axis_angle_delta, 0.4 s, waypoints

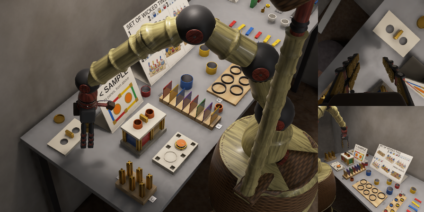R 549 384 124, 6 9 -99, 77 -64 -1, 63. Base. Camera -300 985 1398, 44 -52 -74, -75 -66 2

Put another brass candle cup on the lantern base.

position: 14.6 -2.9 -1.7; rotation: -0.01 -0.03 -1.00 23.6
base: 0.0 0.0 0.0
